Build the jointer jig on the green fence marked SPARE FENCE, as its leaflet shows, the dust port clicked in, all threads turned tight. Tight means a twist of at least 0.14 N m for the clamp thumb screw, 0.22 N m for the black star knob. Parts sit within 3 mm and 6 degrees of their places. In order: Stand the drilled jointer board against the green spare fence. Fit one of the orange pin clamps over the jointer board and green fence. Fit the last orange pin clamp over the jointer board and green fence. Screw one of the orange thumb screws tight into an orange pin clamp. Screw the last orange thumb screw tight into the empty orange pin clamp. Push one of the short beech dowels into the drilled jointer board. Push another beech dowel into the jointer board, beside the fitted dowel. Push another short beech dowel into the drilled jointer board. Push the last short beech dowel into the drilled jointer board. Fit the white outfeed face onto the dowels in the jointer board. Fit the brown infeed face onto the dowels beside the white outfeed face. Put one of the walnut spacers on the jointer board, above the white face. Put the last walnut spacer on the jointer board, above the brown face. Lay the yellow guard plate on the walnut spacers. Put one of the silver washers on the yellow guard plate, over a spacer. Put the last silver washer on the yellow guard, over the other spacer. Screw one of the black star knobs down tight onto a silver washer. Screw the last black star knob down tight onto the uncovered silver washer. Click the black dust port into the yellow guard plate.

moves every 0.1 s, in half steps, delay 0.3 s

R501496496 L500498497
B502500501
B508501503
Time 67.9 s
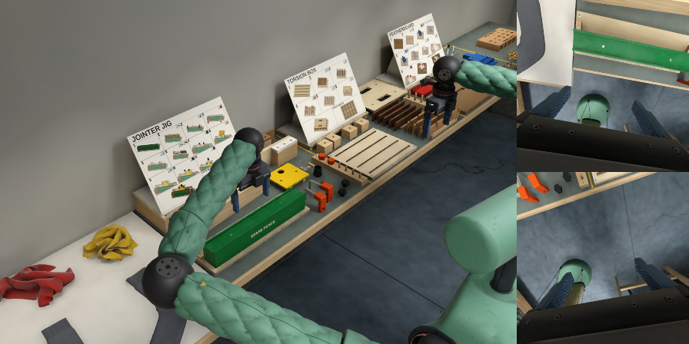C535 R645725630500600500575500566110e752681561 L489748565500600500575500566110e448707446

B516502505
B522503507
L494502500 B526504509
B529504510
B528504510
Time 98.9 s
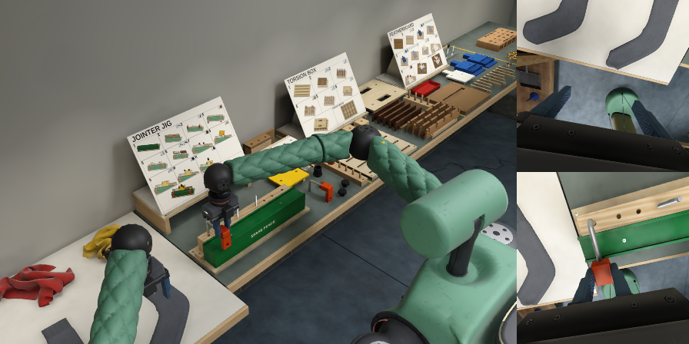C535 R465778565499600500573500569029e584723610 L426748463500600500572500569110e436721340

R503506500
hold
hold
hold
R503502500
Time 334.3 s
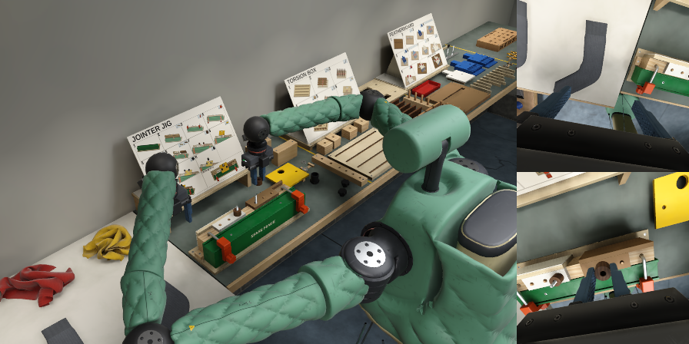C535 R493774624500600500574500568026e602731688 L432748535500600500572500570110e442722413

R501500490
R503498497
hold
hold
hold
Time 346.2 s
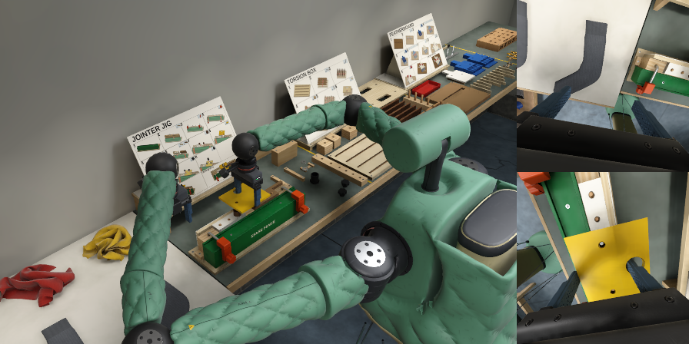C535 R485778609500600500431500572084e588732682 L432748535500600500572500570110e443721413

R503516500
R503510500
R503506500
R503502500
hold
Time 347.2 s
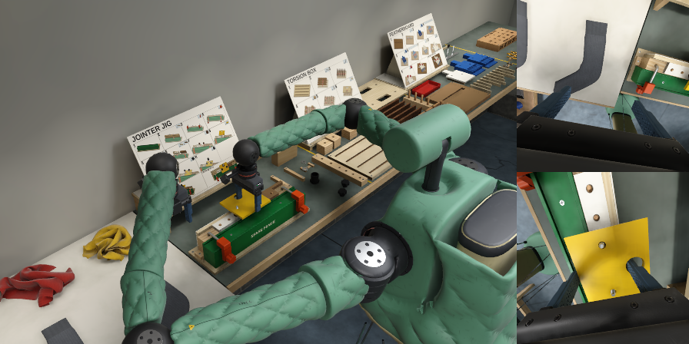C535 R485784609500600500431500572090e588736682 L432748535500600500572500570110e442721413

hold
hold
hold
hold
R503488500
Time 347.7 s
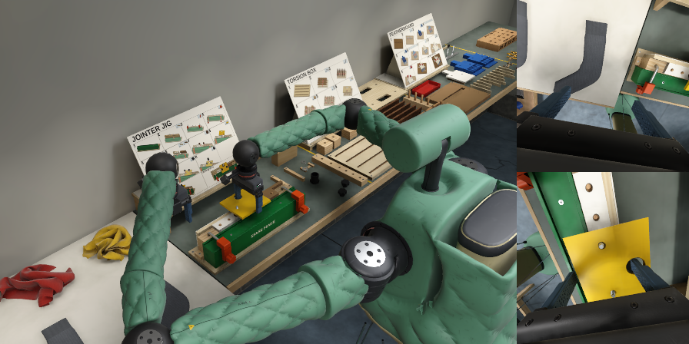C535 R485785609500600500431500572096e588736682 L432748535500600500572500570110e443721413

R503476500
R504464501500502500500
R506454506500504500460e496474499
R514452517500508500460
R523458531500516500460
R535474552500526500460
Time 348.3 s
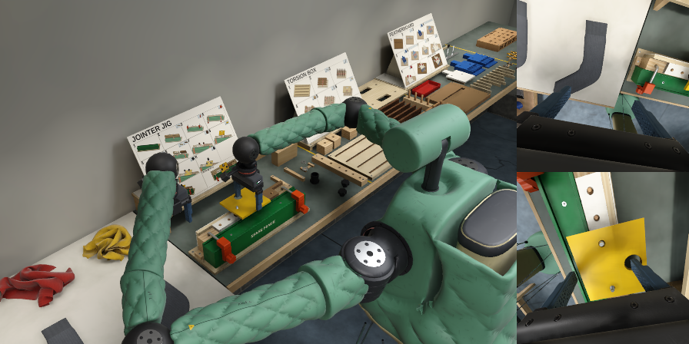C535 R485779609500600500431500573096e588732682 L432748535500600500572500570110e443721413

R547490569500534500471
R557510585500542500500
R565524599500548500500e590518531
R569532603500552500500e596516528
R569532603500552500500
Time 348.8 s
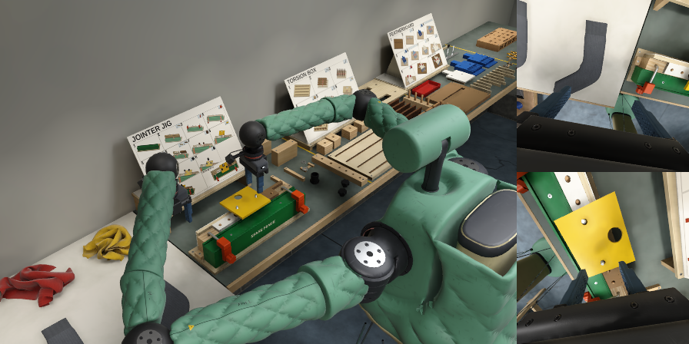C535 R494773622500600500450500586046e604730689 L432748535500600500572500570110e442721413

R568532605500552500500
R568534605501552499500
R568532605501550499500e586514510
R568532605500550500500
R569532603500552500500
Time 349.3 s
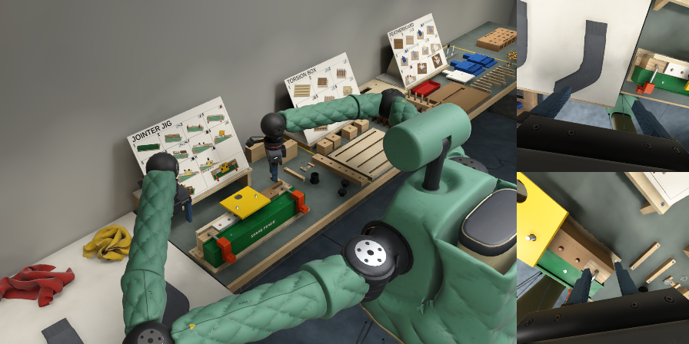C535 R512782651500600500497500600042e633735696 L433748535500600500572500570110e443721412

R569532603501552501500
R568532602501550501500e574512497
R562528596501548499500e558508496
R554524582501542499500e544506496
R544520564500532500500
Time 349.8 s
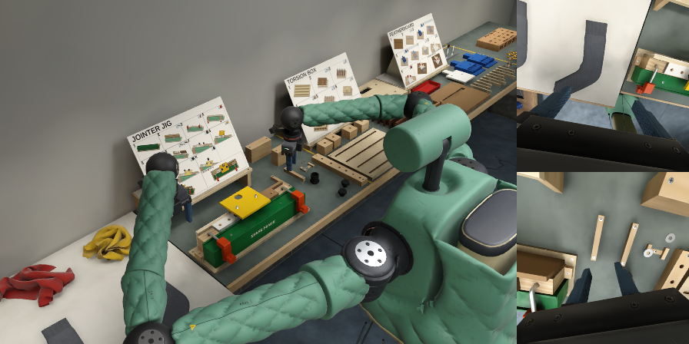C535 R530792680500600500545500589042e658738696 L432748535500600500572500570110e443722413

R532514547500524500500
R521506530500514500500
R511502514501506501500
hold
hold
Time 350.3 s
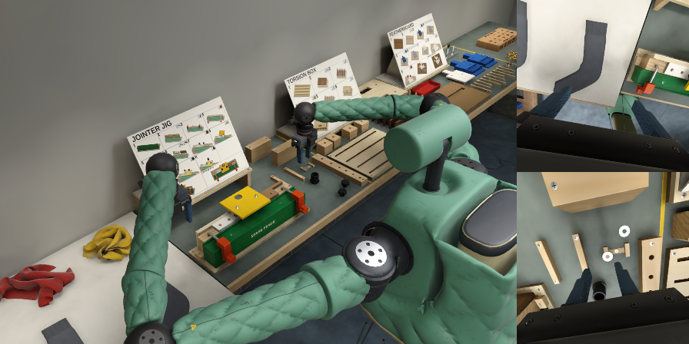C535 R542798698501600500571500571042e668740695 L432748535500600500572500570110e443722413

hold
hold
hold
R500498500
hold
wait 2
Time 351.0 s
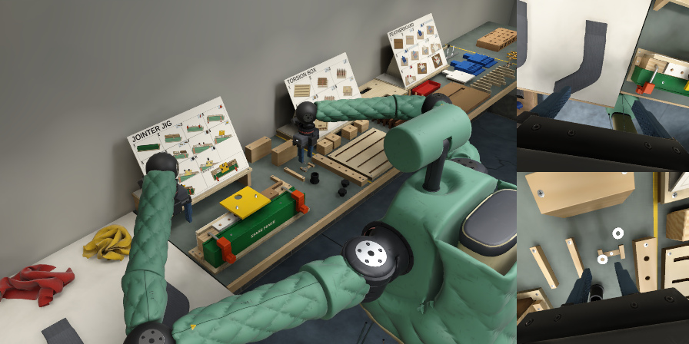C535 R542798699500600501572500570042e669740695 L432748535500600500572500570110e443722413

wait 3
R503504500e487498501 Le494488511
R503510500500502500500
R504518499
R504528499
R503532500
R503534500
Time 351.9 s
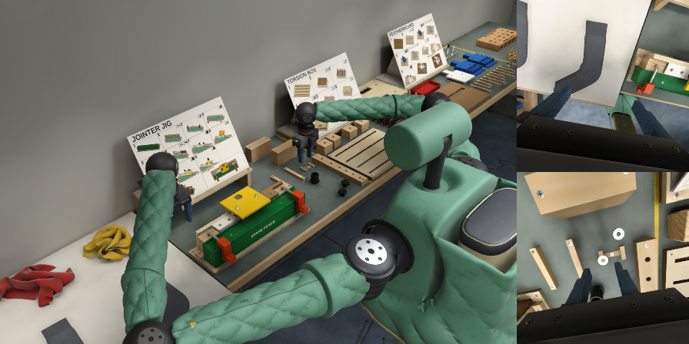C535 R542800699500600501572499569042e669740695 L432748535500600500572500570110e443720412

R503532500
R503524500
R501514499
R501506499
hold
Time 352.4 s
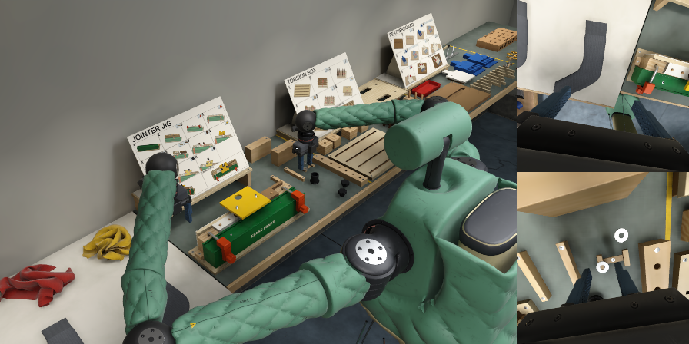C535 R542809700500600501572499569042e669744694 L432748535500600500572500570110e443720412

hold
R503498500
hold
R503498500499500499467
hold
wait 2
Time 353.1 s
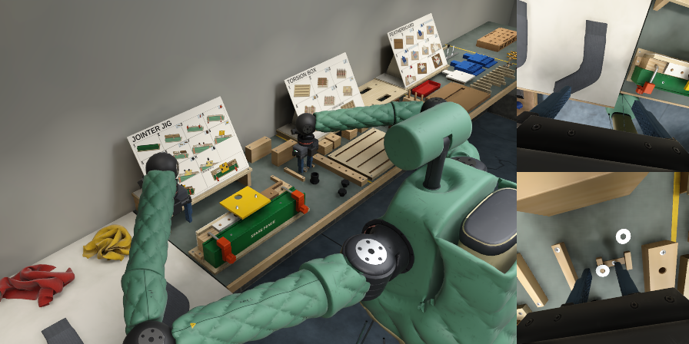C535 R542811699500600500572499569042e668744694 L432748535500600500572500570110e443720412

hold
hold
R501488499
R501478499
R503464500
R503450500e494482503
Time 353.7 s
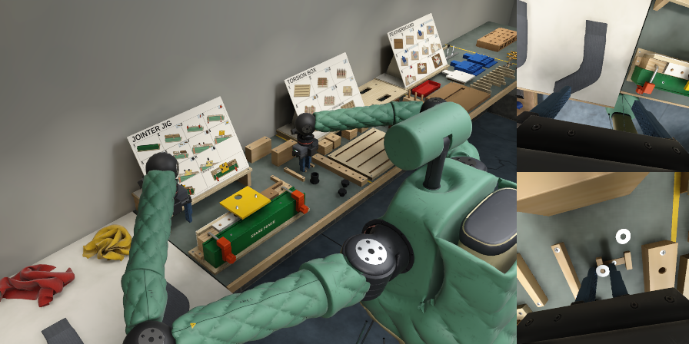C535 R542810699501600500572499569023e668744694 L432748535500600500572500570110e443720412

R501436499e490472504
R500428494
R492426483
R480434469
R466446449
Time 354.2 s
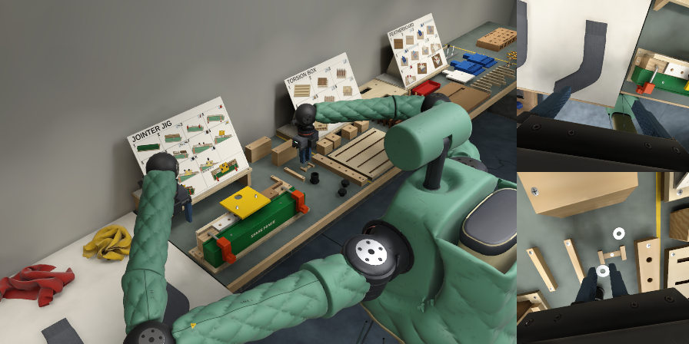C535 R542796699501600500572499569023e668738695 L432748535500600500572500570110e443721412

R455456432
R445470414e424492506
R436480402e411494504
R434484400e405498501
R431486397499500501500e402506499
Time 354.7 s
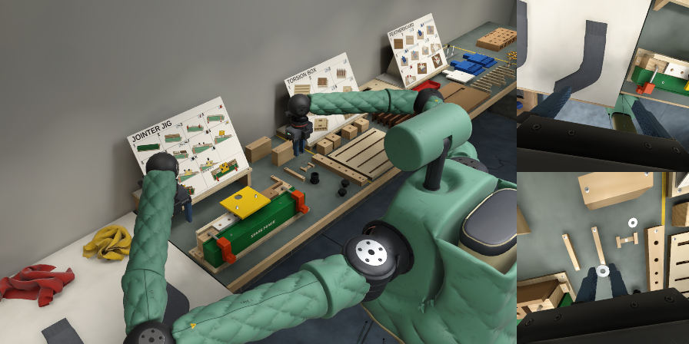C535 R531783683501600500572499569023e656734696 L432748535500600500572500570110e443720412

R432480398e398496494
R434484397
R432482395
R432482395
R431484394e387498474
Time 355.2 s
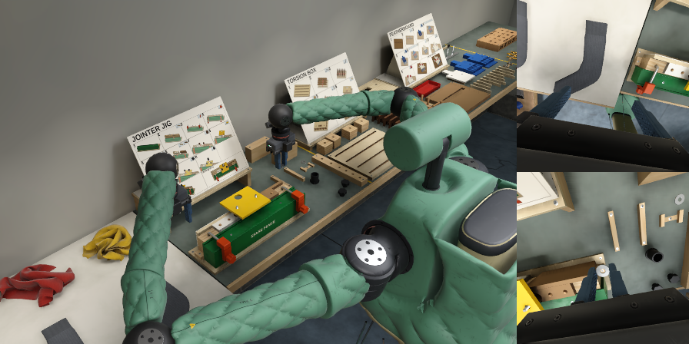C535 R512779655501600500572499569023e631732695 L432748535500600500572500570110e443721413

R431486397e387496469
R434488397e387494463
R435494398
R436494402
R443498415
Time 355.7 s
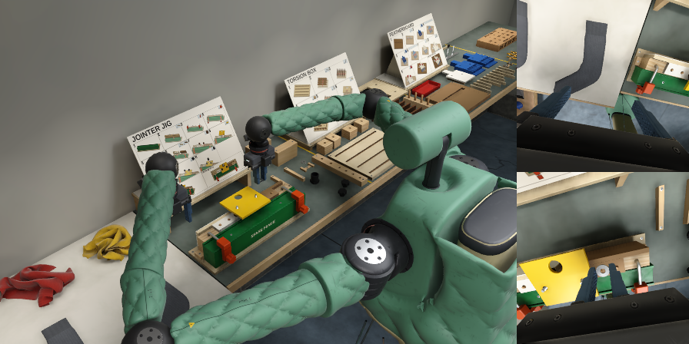C535 R492776627501600500572499569023e602730688 L432748535500600500572500570110e443720412

R453502428
R465502445
R480504463e459502476
R490504479
hold
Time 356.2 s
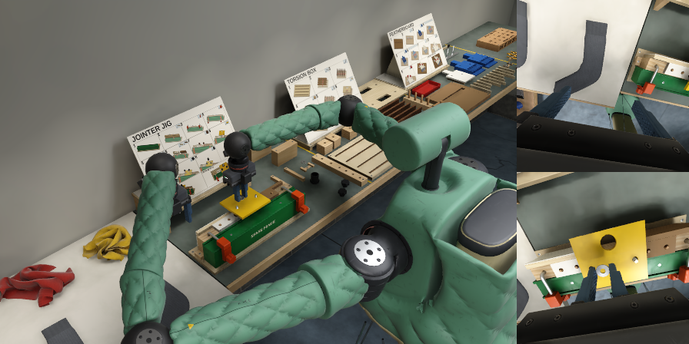C535 R477777605501600500572499569023e580731678 L432748535500600500572500570110e443720413

hold
hold
hold
hold
hold
hold
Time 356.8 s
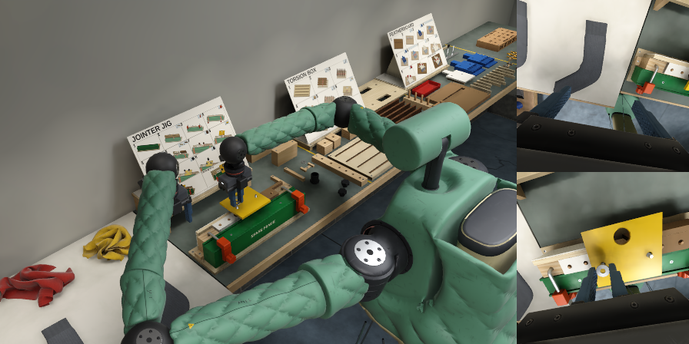C535 R475777602501600500572500569023e577730676 L432748535500600500572500570110e443720413

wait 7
R503498500
R503502500501500501500
R503506500
R503508500
R503510500
R503512500
R503512500
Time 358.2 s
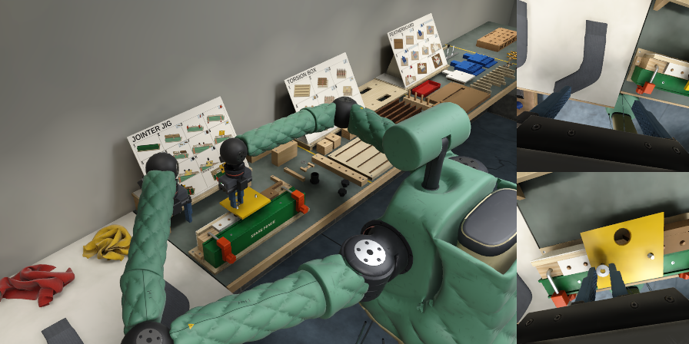C535 R475779602500600500572500569023e577731676 L432748535500600500572500570110e443720413

R503510500
R504506499
R504502499
hold
hold
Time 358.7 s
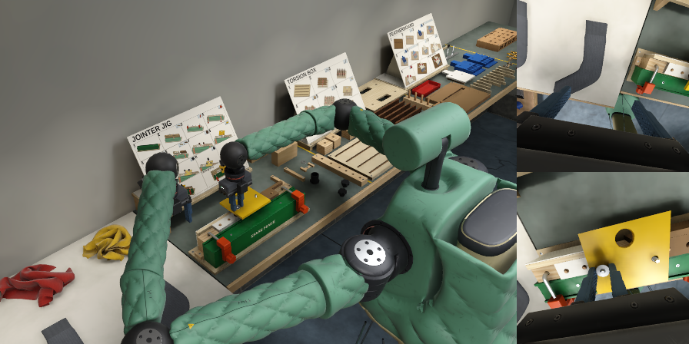C535 R475783602500600500572500569023e578733676 L432748535500600500572500570110e443720413

R503500500500500500513
hold
hold
hold
hold
hold
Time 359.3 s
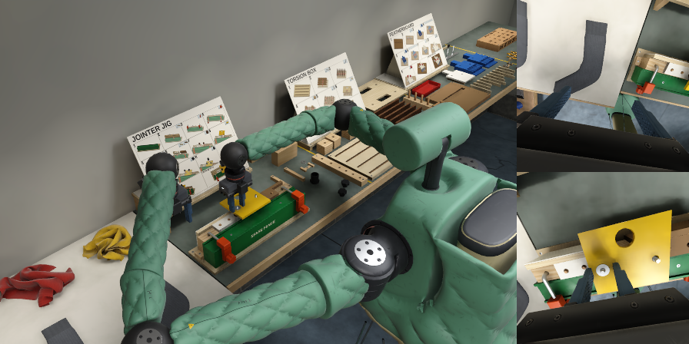C535 R476783602500600500572500569036e578733676 L432748535500600500572500570110e443720413

R503492500
R504482501
R506470506
R510462513501500501506
R520464528
R531470545
R544484566
R552498581e569506535
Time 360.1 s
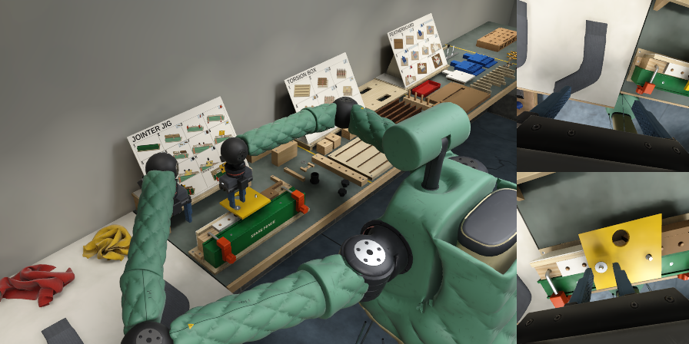C535 R477777604500600501572500569036e580730678 L432748535500600500572500570110e443720413

R558512595e579508537
R562518602e586514535
R564522600e583522530
R564522603e586518527
R564524600e585518523
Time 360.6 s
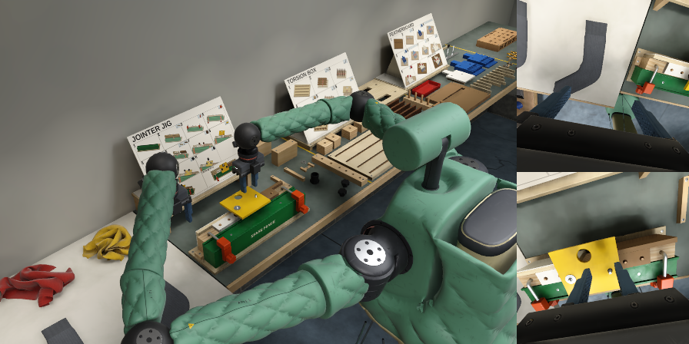C535 R489776625499600501572500569042e602731688 L433748535500600500572500570110e443721413

R562524602500500500500e583518518
R564524606e583516516
R564520606e583510513
R566524603e579514509
R564520600e569514504
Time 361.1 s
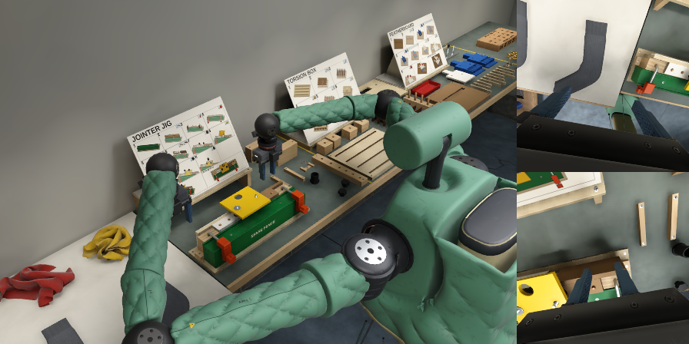C535 R506783654499600500572500569042e628734695 L432748535500600500572500570110e443720412

R564522603e571512503
R562524605e559510500
R564520603e558510499
R562520602e554510497
R559526596e544514496
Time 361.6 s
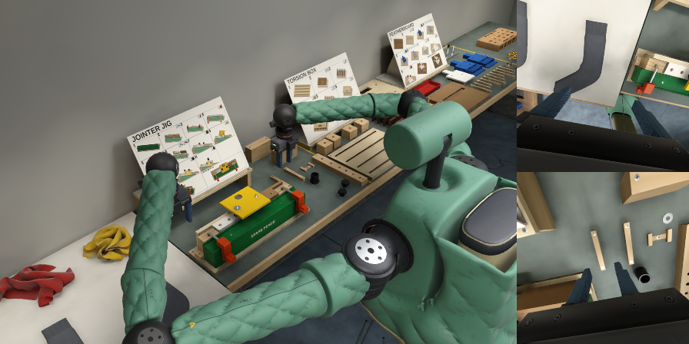C535 R523790682499600500572500569042e651737696 L433748535500600500572500570110e443720412

R554524588e538508496
R548524574e525506497
R535518555
R523512537
R513510518
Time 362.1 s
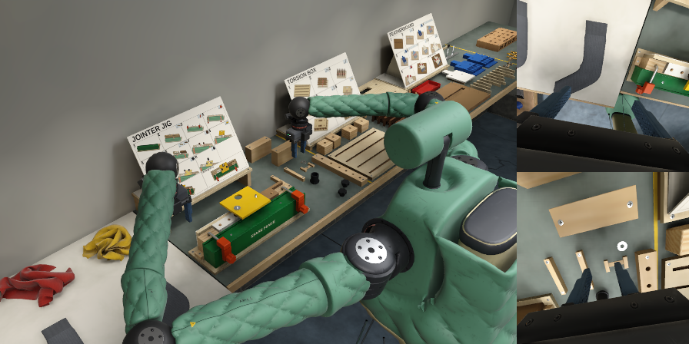C535 R538797708500600500572500569042e666738695 L433748535500600500572500570110e443720412

R507504507
hold
hold
hold
hold
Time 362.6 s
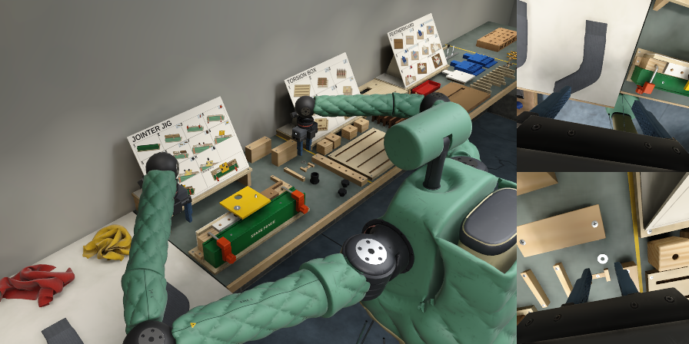C535 R543800716500600500572500569042e668739695 L432748535500600500572500570110e443720412

hold
R501500499
hold
R501498499
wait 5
R503504500
R501512501
R500520500
R500528500
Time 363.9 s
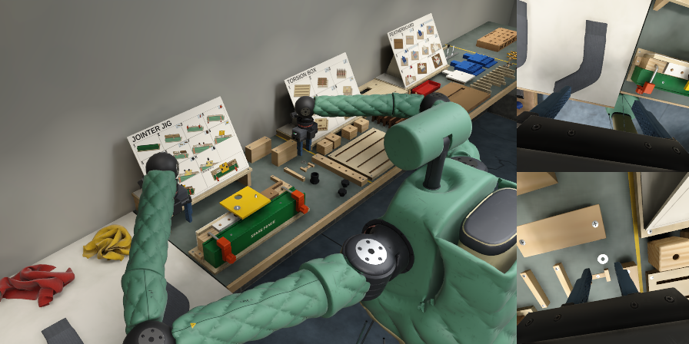C535 R542801715500600501572500569042e668739695 L432748535500600500572500570110e443720412

R501534501499498499500
R501534501
R501530501
R503522500
R503512500
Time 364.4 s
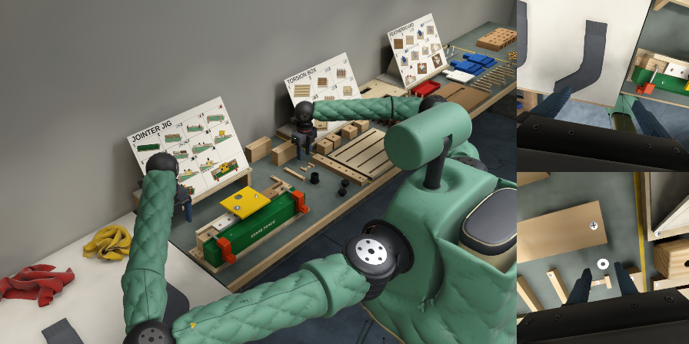C535 R542808716501600500572500570042e666743695 L432748535500600500572500570110e443720412

R503504500
hold
R501498499500500503468
hold
R503500500500500500500
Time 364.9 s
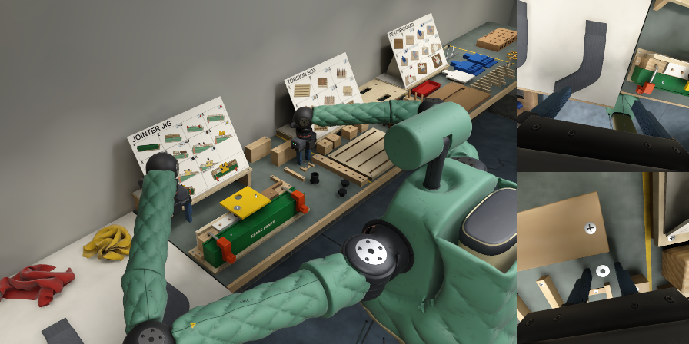C535 R542813716500600500572500570042e666744695 L432748535500600500572500570110e443720412

hold
hold
hold
hold
hold
